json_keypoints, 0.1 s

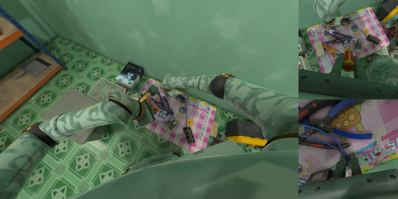R 603 -259 287, 5 -12 -99, 91 41 0, 14. L 424 -68 588, 13 -48 -87, -98 -17 -5, 25. Camera 298 -17 1012, 38 -11 -92, -29 -96 0
{"right": {"points": [596.8, -244.1, 406.4, 587.4, -265.9, 287.5, 618.3, -252.1, 287.4]}, "left": {"points": [408.9, -10.1, 692.3, 401.8, -71.8, 587.2, 446.3, -64.2, 589.4]}}

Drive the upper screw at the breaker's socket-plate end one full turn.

{"right": {"points": [596.1, -243.8, 405.4, 593.9, -263.0, 286.6, 612.2, -254.9, 286.6]}, "left": {"points": [409.0, -9.9, 692.3, 406.6, -70.8, 587.4, 441.5, -64.8, 589.2]}}
